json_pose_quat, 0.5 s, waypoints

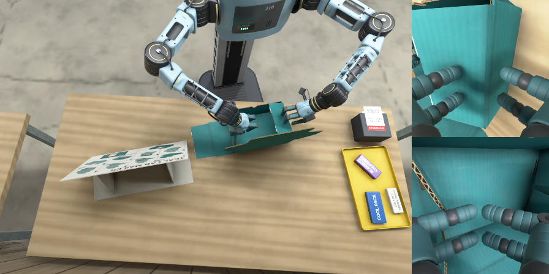R 495 -106 852, 1 46 -89, 0 89 46, 3, tips 19 -10 110, 19 9 109, -19 9 109, -19 -10 109. L 495 70 864, 0 -58 -81, 0 81 -58, 41, tips 19 28 113, 19 -29 113, -19 -29 113, -19 28 113. Base. Camera 839 -349 1857, -32 6 -95, 19 98 0
{"right": {"position": [0.495, -0.106, 0.852], "rotation": [0.003, 0.001, 0.972, 0.234], "gripper": 0.003, "thumb": [0.019, -0.010, 0.110], "index": [0.019, 0.009, 0.109], "middle": [-0.019, 0.009, 0.109], "ring": [-0.019, -0.010, 0.109]}, "left": {"position": [0.495, 0.070, 0.864], "rotation": [0.000, 0.000, -0.952, 0.305], "gripper": 0.041, "thumb": [0.019, 0.028, 0.113], "index": [0.019, -0.029, 0.113], "middle": [-0.019, -0.029, 0.113], "ring": [-0.019, 0.028, 0.113]}, "base": [0.000, 0.000, 0.000]}

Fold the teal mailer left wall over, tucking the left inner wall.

{"right": {"position": [0.496, -0.103, 0.841], "rotation": [-0.003, 0.001, 0.968, 0.250], "gripper": 0.006, "thumb": [0.019, -0.013, 0.112], "middle": [-0.019, 0.010, 0.109], "ring": [-0.019, -0.016, 0.114]}, "left": {"position": [0.497, 0.057, 0.821], "rotation": [-0.002, 0.003, -0.991, 0.134], "gripper": 0.040, "thumb": [0.019, 0.027, 0.112], "index": [0.019, -0.027, 0.113], "middle": [-0.019, -0.027, 0.113], "ring": [-0.019, 0.026, 0.112]}}
